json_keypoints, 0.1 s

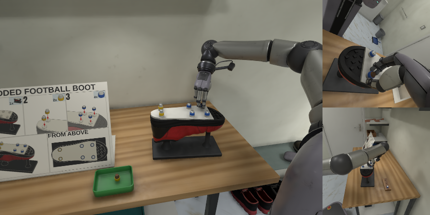R 464 -261 183, 0 0 -100, -35 94 0, 17, tips 12 24 104, 20 53 105, 4 54 105, -9 36 47. Base. Camera 101 303 510, 64 -61 -47, -70 -72 0
{"arm": {"points": [464.1, -261.1, 302.6, 470.7, -278.7, 182.7, 457.7, -244.3, 182.6], "thumb": [12.4, 24.1, 103.8], "index": [19.9, 52.8, 105.0], "middle": [4.4, 54.2, 104.9], "ring": [-8.6, 36.1, 46.6]}, "base": [0.0, 0.0, 0.000]}

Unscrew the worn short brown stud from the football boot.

{"arm": {"points": [462.6, -261.6, 302.6, 459.5, -280.5, 182.7, 465.1, -243.0, 182.6], "thumb": [12.5, 23.7, 103.7], "index": [19.8, 52.7, 104.9], "middle": [4.4, 54.6, 104.9], "ring": [-8.5, 35.9, 46.9]}}
